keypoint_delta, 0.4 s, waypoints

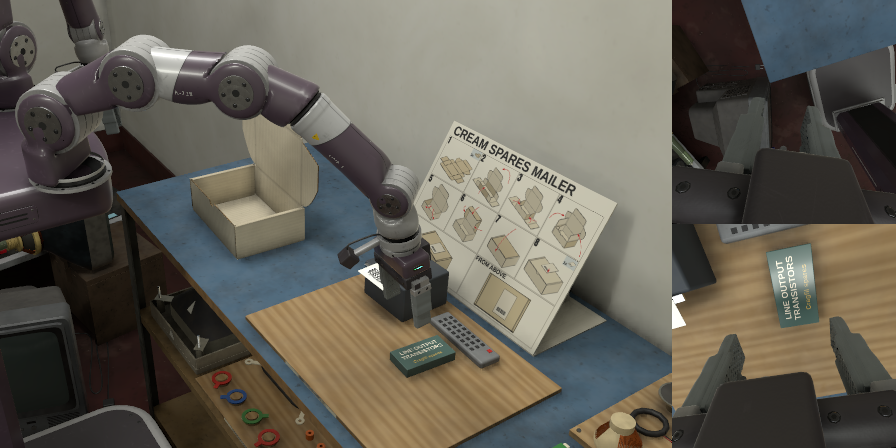R 124 784 1089, 14 99 9, 49 1 -87, 80. L -500 731 1703, 13 99 1, 10 -1 -100, 36. Base. Camera 1673, 0 50 86, 100 -1 0

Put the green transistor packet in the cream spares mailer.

R507501489504500499503498498 L500500500500500500500500500 B500500500
